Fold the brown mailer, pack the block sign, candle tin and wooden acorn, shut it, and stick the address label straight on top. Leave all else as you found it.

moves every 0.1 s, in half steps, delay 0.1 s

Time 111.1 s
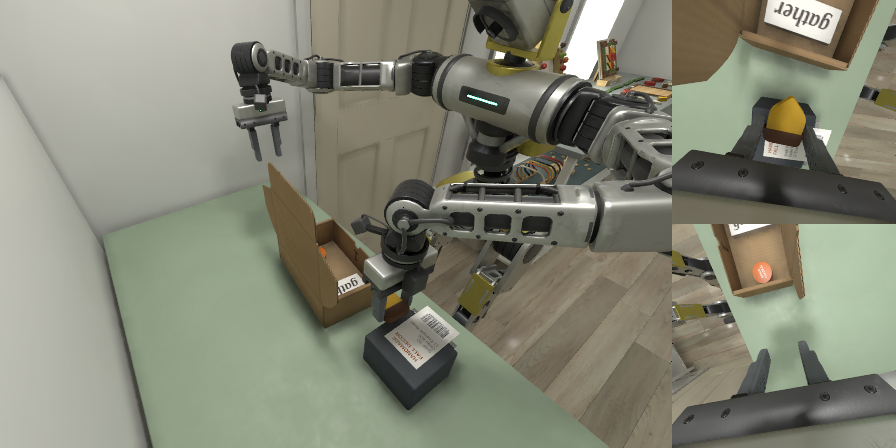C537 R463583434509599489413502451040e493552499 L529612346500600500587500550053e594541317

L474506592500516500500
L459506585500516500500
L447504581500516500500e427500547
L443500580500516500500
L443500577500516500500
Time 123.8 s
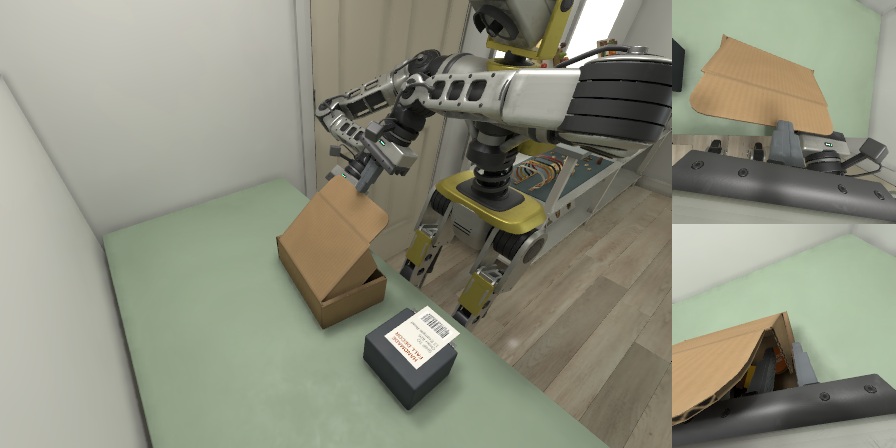C537 R494612413434565463453503588024e502578500 L517585398455589502453474584000e575520334

R536498528521492473496
R511498534519482482500
R485496542517472491496
R473494545516468495500
R471494543516468495495
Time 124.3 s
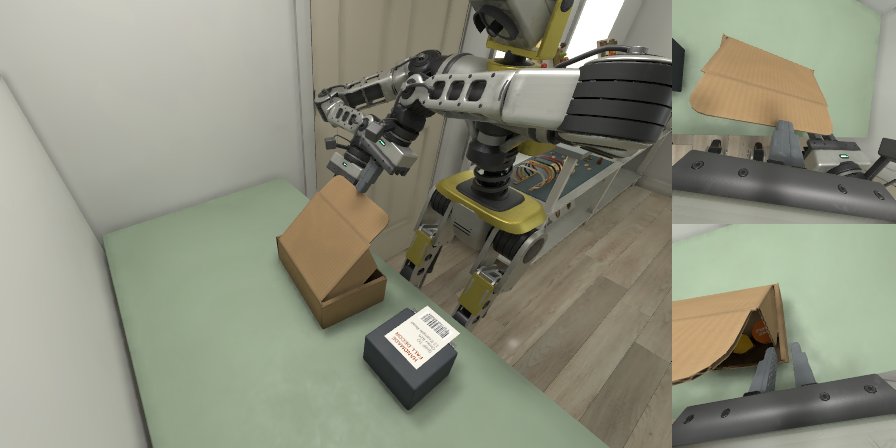C537 R497611423452582468439495579021e502569511 L517585398455589502453474584000e575520334

R466494540515468497500
R463496537515468497496
R455498528515468497500
R451498515515466497496
R449500501516466495500
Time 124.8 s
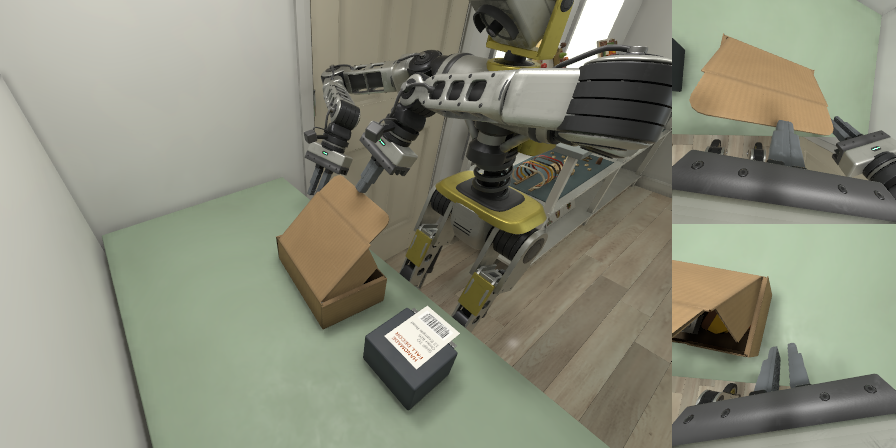C537 R487610433465588468418488556007e506559522 L517585398455589502453474584000e575520334

R449502491516468495500
R451502482515468497500
R453502476515466497493e473496456
R455504473515466497500
R454504472515466497500
